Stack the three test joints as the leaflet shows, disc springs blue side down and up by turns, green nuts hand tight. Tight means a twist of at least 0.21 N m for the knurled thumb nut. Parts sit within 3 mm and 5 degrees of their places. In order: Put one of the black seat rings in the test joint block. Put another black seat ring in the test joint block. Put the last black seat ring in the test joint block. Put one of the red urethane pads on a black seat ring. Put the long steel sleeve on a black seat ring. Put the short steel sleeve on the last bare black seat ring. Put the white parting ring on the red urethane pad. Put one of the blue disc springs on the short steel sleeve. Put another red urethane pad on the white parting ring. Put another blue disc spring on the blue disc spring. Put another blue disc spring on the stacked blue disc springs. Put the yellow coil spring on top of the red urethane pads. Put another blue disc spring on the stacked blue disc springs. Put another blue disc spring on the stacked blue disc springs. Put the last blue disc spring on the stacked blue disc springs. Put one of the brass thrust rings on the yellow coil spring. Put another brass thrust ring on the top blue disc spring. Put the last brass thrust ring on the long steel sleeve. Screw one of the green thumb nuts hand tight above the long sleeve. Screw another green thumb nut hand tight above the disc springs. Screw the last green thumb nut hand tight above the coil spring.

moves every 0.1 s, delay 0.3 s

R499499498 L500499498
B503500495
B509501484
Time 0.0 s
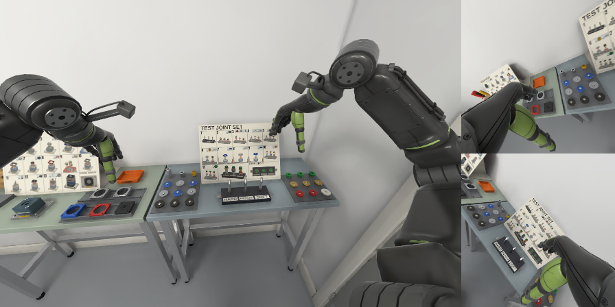C532 R540551349499600500456500590096t515488623i521606624m504606625r487607622l472604602e607548303 L418564334500600499544500410096t515512623i521394624m504394625r487393622l472396602e387548256 E474532

R500499500 B518503468
L498501502 B526504453
B533504442
B537504435
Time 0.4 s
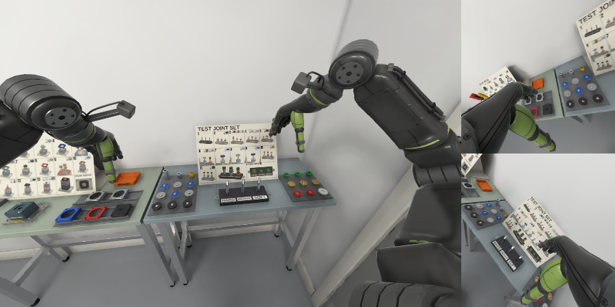C532 R540551349499600500456500590096t515488623i521606624m504606625r487607622l472604602e606549304 L418563334500600500544500410096t515512623i521394624m504394625r487393622l472396602e387548257 E474532

B539505430
B539505431
B536504435
B531503444
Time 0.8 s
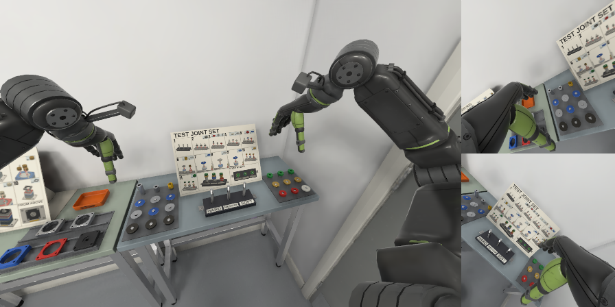C532 R540551349500600500456500590096t515488623i521606624m504606625r487607622l472604602e607548302 L418564334500600499544499410096t515512623i521394624m504394625r487393622l472396602e388548256 E474532

R501498497 B525503455
B517502470
B508501486
hold
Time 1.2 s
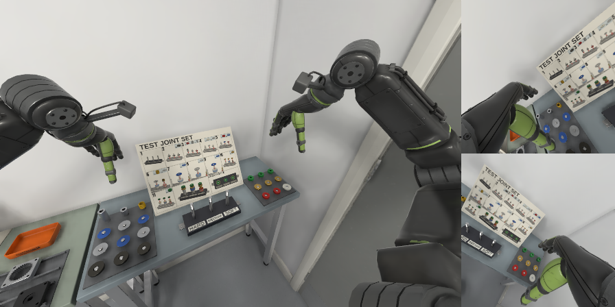C532 R541551349499600500456500590096t515488623i521606624m504606625r487607622l472604602e607548301 L419564333500600499544499410096t515512623i521394624m504394625r487393622l472396602e388548255 E474532

hold
hold
hold
hold
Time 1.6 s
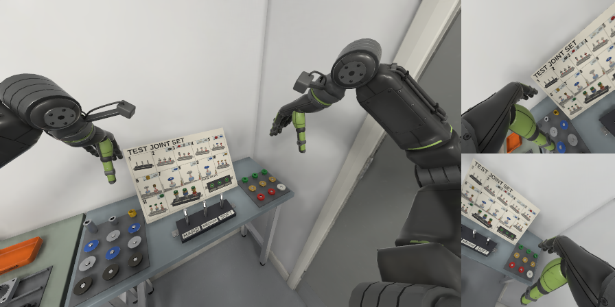C532 R541551348499600500456500590096t515488623i521606624m504606625r487607622l472604602e607549302 L418564333500600499544500410096t515512623i521394624m504394625r487393622l472396602e387548256 E474532

hold
hold
L500498497
hold
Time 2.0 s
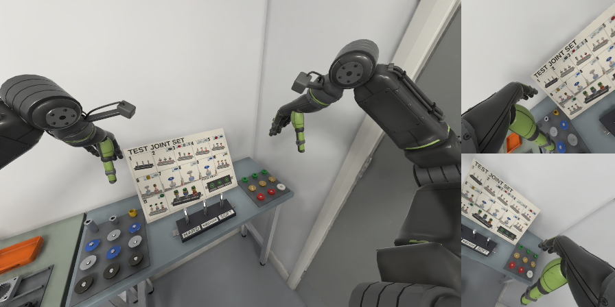C532 R540551349499600500456500590096t515488623i521606624m504606625r487607622l472604602e607548302 L418564334500600499544499410096t515512623i521394624m504394625r487393622l472396602e387548256 E474532

hold
E513513
E536537
E558559
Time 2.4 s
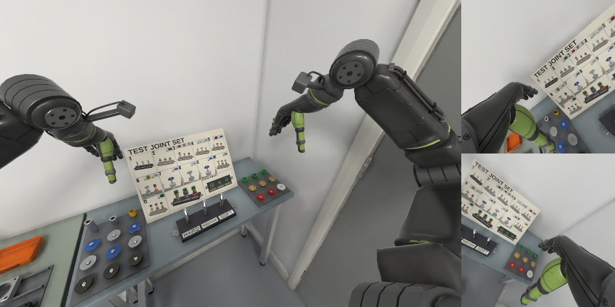C532 R540551349499600500456500590096t515488623i521606624m504606625r487607622l472604602e607548303 L418564333500600499544499410096t515512623i521394624m504394625r487393622l472396602e387548256 E474532

E563564
E547547
hold
hold
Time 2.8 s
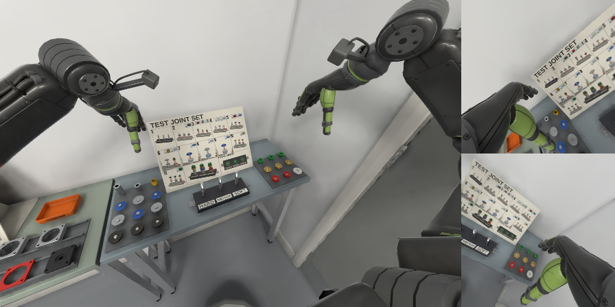C543 R563546340499600500474500597096t515488623i521606624m504606625r487607622l472604602e620544282 L441559349500600499526499404096t515512623i521394624m504394625r487393622l472396602e395543279 E485543

hold
hold
hold
hold
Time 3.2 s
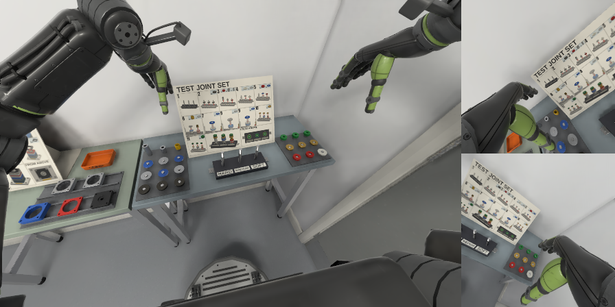C548 R573544335499600500483500599096t515488623i521606624m504606625r487607622l472604602e624542272 L452557355500600499517499402096t515512623i521394624m504394625r487393622l472396602e400541289 E490548

hold
Lr500501500
Li501500500m501500500r500518501l500505503
Li502500500r501548490l503533506
Li502500500m502500500r502563461l507560489
Lr502545449l507558460
Lr501518457l502531454
Ll501506469
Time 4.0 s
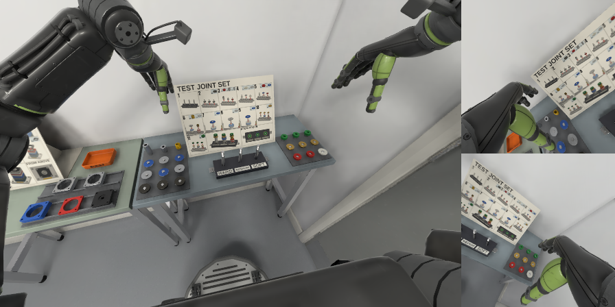C548 R573544335499600500483500599096t515488623i521606624m504606625r487607622l472604602e624542272 L452557355500600499517499402096t515512623i523395624m505394625r488442610l476430608e400541289 E490548

Lr501500493l501499491
Ll501500498
Rr500499500 Ll501500498
Ri501500500m501500500r500482501l500495503 Lr500500499
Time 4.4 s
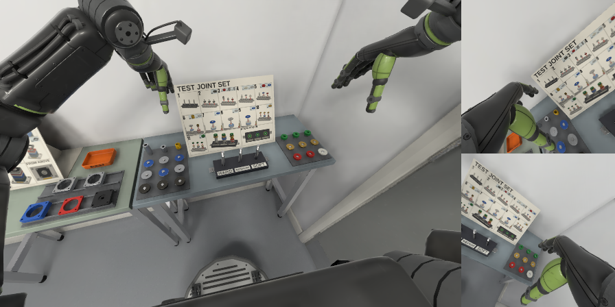C548 R573544335499600500483500599096t515488623i521606624m504606625r487607622l472604602e624542272 L452557355500600499517499402096t515512623i523394624m506394625r490460567l479462562e400541289 E490548

Ri502500500r501452490l503467506
Rm502500500r502437461l507440489
Ri502500500r502455449l507442460
Rl502469454
Rr501498480l501494469
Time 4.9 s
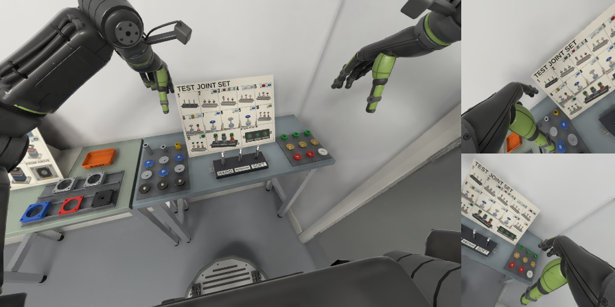C548 R573544335499600500483500599096t515488623i522605624m505606625r488572618l474584609e624542272 L452557355500600499517499402096t515512623i523394624m506394625r490460566l479461560e400541289 E490548

Rl501501491
R499500499t500504501i500494501m500495500r500500495l501501496 L499501498t500496501i501506501m500505500
R499511503500502500500t500512501i500485501m500488500 L499509493t500488501i501515501m500512500
R499525508500503500500t500511501i500486501m500488500 L499519487t500489501i500514501m500512500
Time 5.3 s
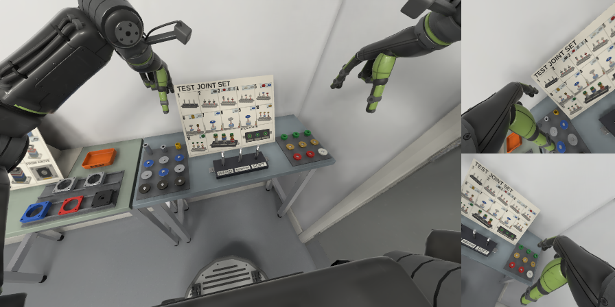C548 R573544335499600500483500599096t515488623i524605624m506606625r490540569l478539562e624542272 L452557355500600499517499402096t515512623i523394624m506394625r490460566l479461560e400541289 E490548

R498538512500504500500t500513500i500489500m500488500 L498530480500501500500t500487500i500511500m500512500
R498547515500504499500t500512500i500489500m500488500 L497537476t500488500i500511500m500512500
R498551516501504499500t500513500i500489500m500488500 L497541473t500487500i500511500m500512500
R498551516501504500500t500513500i500489500m500488500 L498542473t500495500i500501500m500502500l500500499
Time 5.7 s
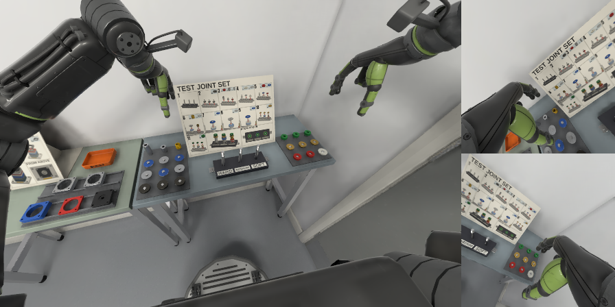C548 R573552338499600500486500599079t515499624i524591626m506595625r490540566l479539560e625545270 L452563351500600500517500402079t515501624i524409626m506405625r490460566l479461560e397546287 E490548

R499551516500504500500t500505500i500499500m500498500 L499542473500501499500t501481498i499507499m500508498r500500498l500500498e485521485
R499551516500504500500t501518498i499492499m500492499r500500498l500500498 L499542473t500498500i500502500m500502500r499500500l500500499
R498551517501504500500t500499500i500498500m500499500r501500500l500499500 L498541473t501481497i499512498m500511498r500500498l500499499
R498551516501505500500t501516497i499489498m500489498r500500499l500500499 L498541474t499505501i500499500m500501501r500500501l500500501
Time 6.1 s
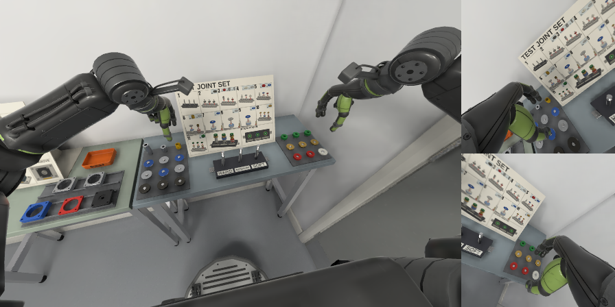C548 R573574346500600500493500600050t515514624i524578626m506580625r490540566l479539560e626549269 L451581340500600500517500401058t515489624i524417626m506416625r490460566l479461560e389556281 E490548

R499548514501504500500t499495500i500502500m500499500r500500501l500500501 L498539479
R499545511501504499500 L499537484500501500500i501495501
R499538506t499492501 L499532490
R499530502t500496501e498503505 L499526495e498510494
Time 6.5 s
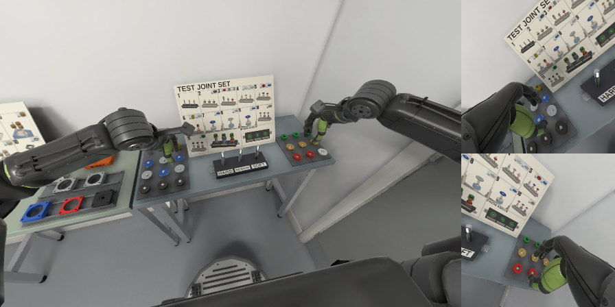C548 R573597353500600499499501600034t516524623i523571625m506574624r490540565l478539559e625553273 L451600329500600500516500401040t515479624i523424625m506423625r490460565l479461559e385566274 E490548

R499519500 L499517498
R499508499 L500509499
R499503499 L500503499
hold
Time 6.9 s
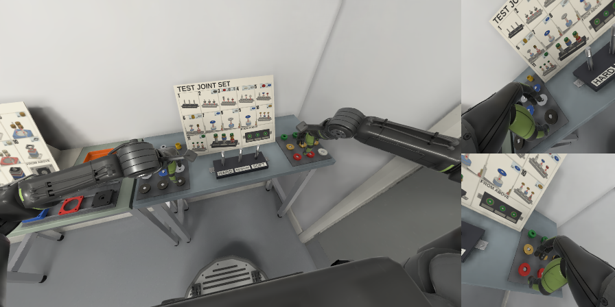C548 R573613356500600500502500600044t515517624i523576625m506576625r490540566l478539560e624555275 L450613326500600500515500401050t515485625i524421625m506421625r490460566l479461560e384571271 E490548

L499499499
hold
hold
hold
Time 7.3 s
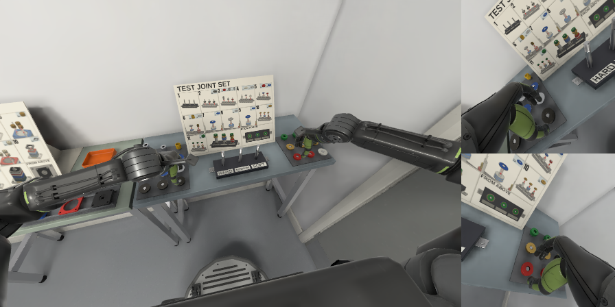C548 R572615356500600500502500600044t515517624i523576625m506576625r490540566l478539560e624555275 L451615326500600500515500401050t515485625i524421625m506421625r490460566l479461560e384572271 E490548

R499497498
L499498498
hold
hold
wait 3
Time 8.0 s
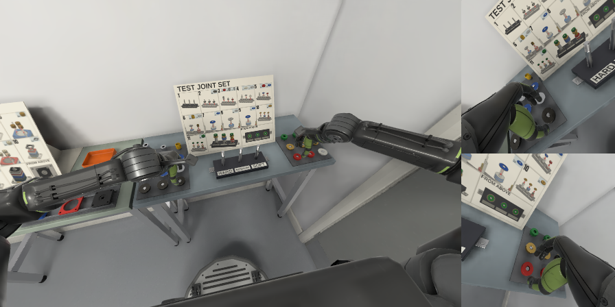C548 R572614356500600500502500600044t515517624i523576625m506576625r490540566l478539560e624555275 L450614326500600500515500401050t515485625i524421625m506421625r490460566l479461560e384572271 E490548

hold
L495514502
L491529505
R499498499 L492536503
L496532501
L498522500
L499512499
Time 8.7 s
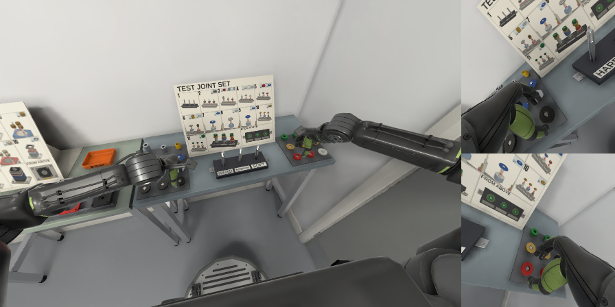C548 R572614356500600500502500600044t515517624i523576625m506576625r490540566l478539560e624555275 L448625328499600500515500401050t515485625i524421625m506421625r490460566l479461560e383576268 E490548

hold
Lt502498500
L498512498m501499501
Lt503497500i500499500m501498501
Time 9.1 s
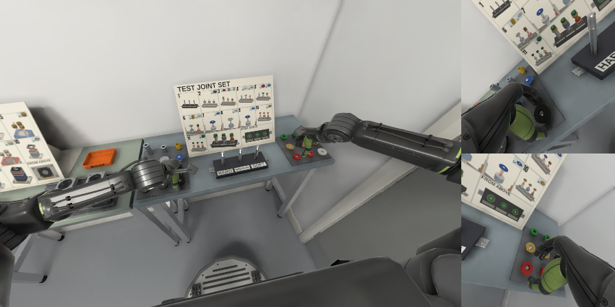C548 R572614356500600500502500600044t515517624i523576625m506576625r490540566l478539560e623555276 L448628329500600500515500401051t513487624i524421625m506421625r490460566l479461560e383578269 E490548

hold
Lt503496500
hold
Lt504495500
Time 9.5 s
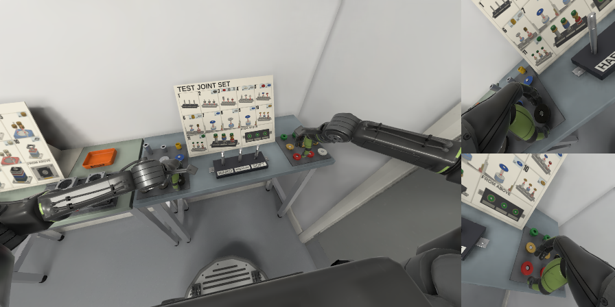C548 R572614356500600500502500600044t515517624i523576625m506576625r490540566l478539560e623555276 L448628329500600501515501401051t514488624i524421625m506422625r490460566l479461560e383578268 E490548

Lt504495501i499498500m501497501
hold
Lt504494501
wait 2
Lt504494500
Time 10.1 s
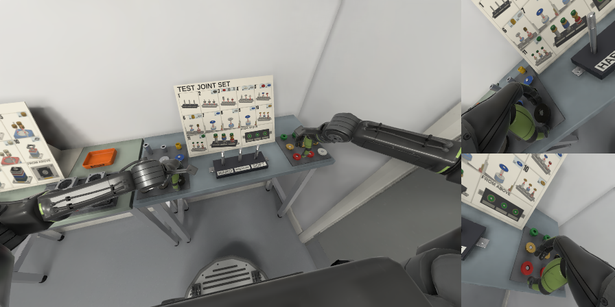C548 R572614356500600500502500600044t515517624i523576625m506576625r490540566l478539560e623555276 L448628329500600500515500401051t514487624i523420625m506421625r490460566l479461560e383578269 E490548

Lt505494500
Li501499500
Li501500501
hold
Lm500497502
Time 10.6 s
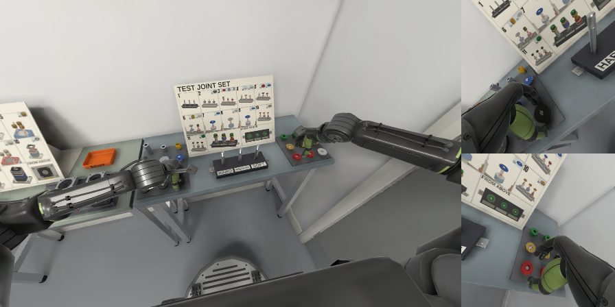C548 R572614356500600500502500600044t515517624i523576625m506576625r490540566l478539560e623555276 L448628329499600500515500401051t514487624i523420625m507421625r490460566l479461560e383578269 E490548

L501508497t505493500e500501500
L505498494e500497503
L506493494m500498501
L504493496t499501500i500500499
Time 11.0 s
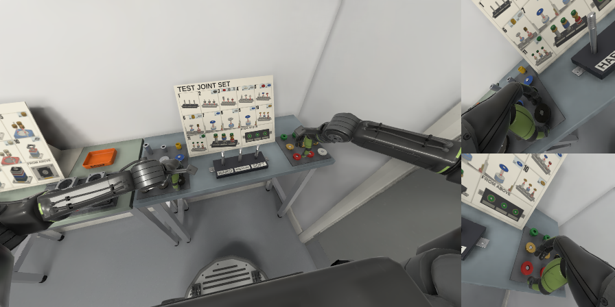C548 R572614356500600500502500600044t515517624i523576625m506576625r490540566l478539560e623555276 L448628329500600501515501401051t515486625i524420626m507420625r490460566l479461560e383577269 E490548

Lt497504500m500502499
Lt496505500
Lm500502499
Lt499495500i500505500m500506499
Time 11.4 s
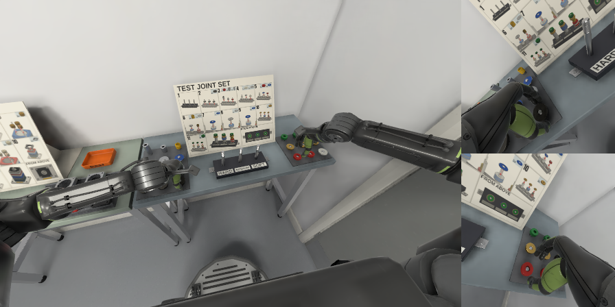C548 R572614356500600500502500600044t515517624i523576625m506576625r490540566l478539560e624555275 L450626326499600500515500401047t518481625i524420626m507418627r490460566l479461560e384577269 E490548

Lt499495500
Lt500495500i500505500m500505500
Lt500496500i500505500m500505500
Lt500496500i500505500m500505500
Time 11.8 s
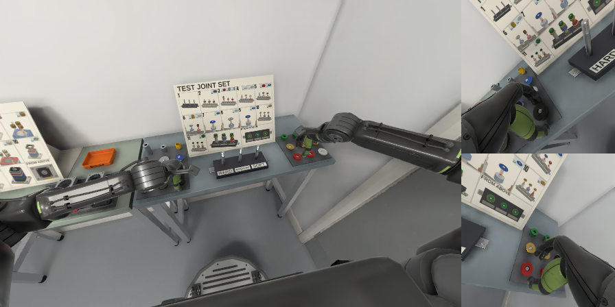C548 R572614356500600500502500600044t515517624i523576625m506576625r490540566l478539560e624555275 L450626326500600500515500401045t515483625i524422625m507423625r490460566l479461560e384576269 E490548

Lt500496500i500505500m500502500
Lt500495500i500499500m500499500
Lt500498499i499501499m500502499
Lt500493498i499504499m500505498r500500499l500499498
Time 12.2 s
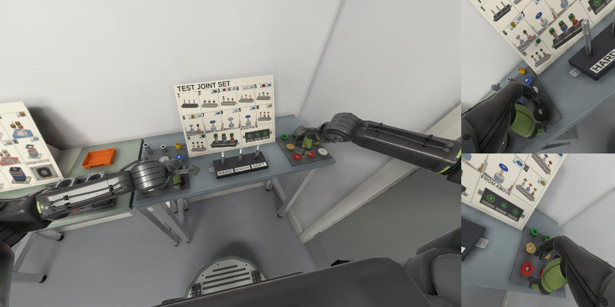C548 R572614356500600500502500600044t515517624i523576625m506576625r490540566l478539560e624555275 L450626326499600500515500401036t515478625i524427625m507427626r490460566l479461560e384576269 E490548

Lt501488497i499508499m499509498r500500497l501500497
L500495499t501487497i499509499l501500497
L500485499r500500497l501499497
L500472499r500500497l501499497
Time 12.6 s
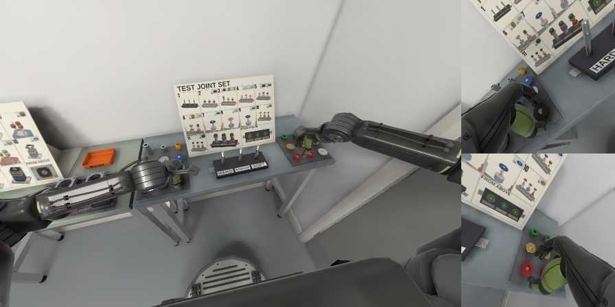C548 R572614356500600500502500600044t515517624i523576625m506576625r490540566l478539560e624555275 L450626326499600500515500401033t515476624i524428625m506427625r490460565l479461558e384576269 E490548

L500461499500502500500
L506457502500506500500r500500497l500500498
L518460508500512500500
L530469514500516500500t500487497r500499497l500500498e515483523
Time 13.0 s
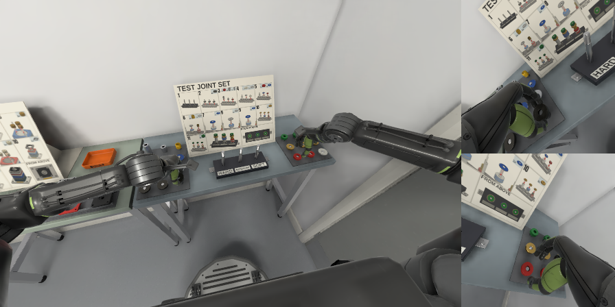C548 R572614356500600500502500600044t515517624i523576625m506576625r490540566l478539560e624555275 L450615326500600500514500401032t515476624i524429625m506428625r490460561l479460555e383572270 E490548

L539479518500517500500e523488528
L544485520500516500500e528494529
L546488520501516499500r499499498l500499499e532495528
L545488520501516499500
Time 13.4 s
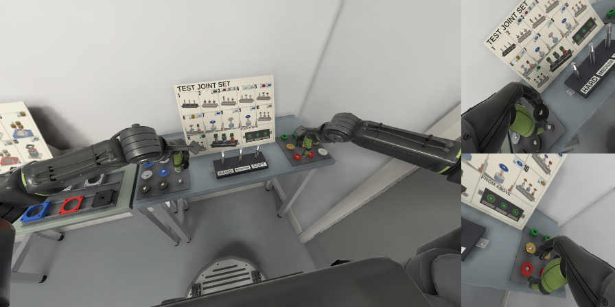C548 R572614356500600500502500600044t515517624i523576625m506576625r490540566l478539560e624555275 L462602332500600500493500400032t515476624i524429625m506428625r490459558l479460553e390565279 E490548

L544490520501516500500
L540494518501513500500r500498499l500499499
L530505513
L518511508
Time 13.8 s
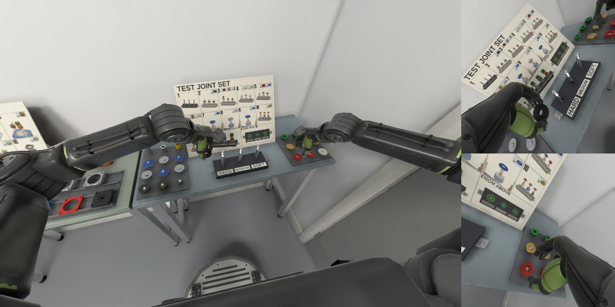C548 R572614356500600500502500600044t515517624i523576625m506576625r490540566l478539560e623555275 L482597341499600500469500405032t515476624i524429625m506428625r490458556l478459552e404563291 E490548

L507510502500500499500
L501505499
L499502499
L499500499501500500500
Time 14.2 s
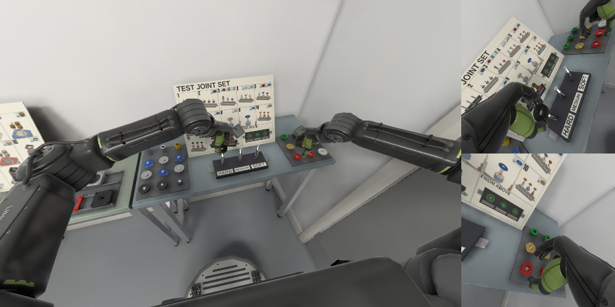C548 R572614356500600500502500600044t515517624i523576625m506576625r490540566l478539560e623555275 L491601345500600499464499407032t515476624i524429625m506428625r490457556l478458551e411565294 E490548

hold
hold
hold
hold
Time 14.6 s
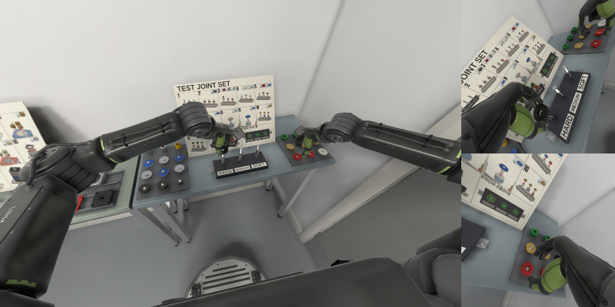C548 R572614356500600500502500600044t515517624i523576625m506576625r490540566l478539560e623555275 L491602345500600500464500407032t515476624i524429625m506428625r490457556l478458551e412566294 E490548

hold
L498500500
L497501500
L498502500
L499502499
L499503499
L499505499
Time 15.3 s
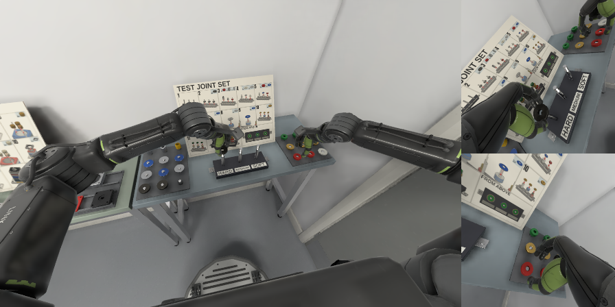C548 R572614356500600500502500600044t515517624i523576625m506576625r490540566l478539560e623555275 L491602346500600500464500407032t515476624i524429625m506428625r490457556l478458551e411566294 E490548

L500512499
L499521499
L499529499e501513497
L499533499e500515496
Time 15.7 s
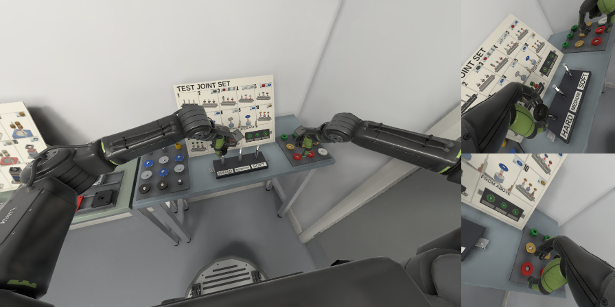C548 R572614356500600500502500600044t515517624i523576625m506576625r490540566l478539560e623555275 L491605346500600500464500407032t515476624i524429625m506428625r490457556l478458551e411568294 E490548

L499531499e502516496
L499525498e501514496
L499513498e501507498
L499504499
